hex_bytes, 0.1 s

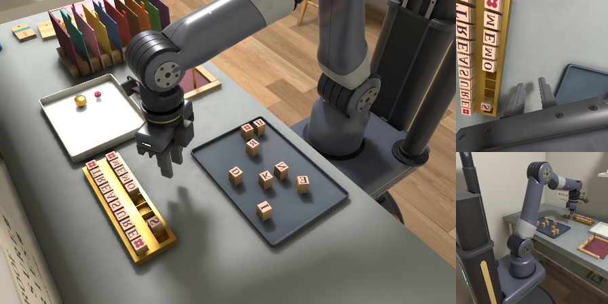R -102 538 463, 0 100 0, 41 0 91, 26. Base. Camera 1390, 0 74 68, 100 0 0

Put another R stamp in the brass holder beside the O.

6E88CB8038048055AAC34800800800
